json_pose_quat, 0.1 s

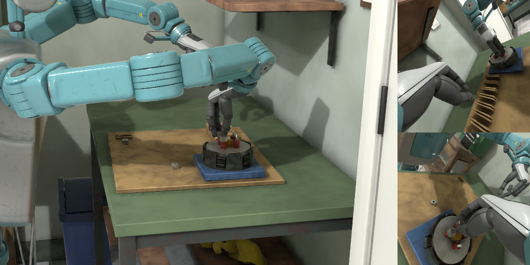R 555 -282 103, 0 0 -100, -10 99 0, 7, tips 15 36 124, 24 58 125, 6 58 125. L 625 -67 175, 14 -21 -97, -53 81 -26, 1, tips 16 -35 124, 16 -59 125, 7 -43 74. Base. Camera -154 -1614 561, 42 86 -29, 90 -44 1
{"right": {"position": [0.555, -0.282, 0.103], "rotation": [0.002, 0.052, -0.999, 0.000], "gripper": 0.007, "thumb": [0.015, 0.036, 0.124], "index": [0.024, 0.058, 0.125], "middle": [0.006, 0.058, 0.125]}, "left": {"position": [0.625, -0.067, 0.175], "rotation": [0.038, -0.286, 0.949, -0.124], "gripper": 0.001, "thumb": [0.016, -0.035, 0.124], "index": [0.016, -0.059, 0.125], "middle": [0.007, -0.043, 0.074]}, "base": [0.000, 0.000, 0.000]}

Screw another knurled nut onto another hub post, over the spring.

{"right": {"position": [0.554, -0.281, 0.104], "rotation": [0.000, -0.026, -1.000, -0.003], "gripper": 0.000, "thumb": [0.018, 0.058, 0.116], "index": [0.021, 0.045, 0.121], "middle": [0.006, 0.048, 0.120]}, "left": {"thumb": [0.016, -0.034, 0.124]}}
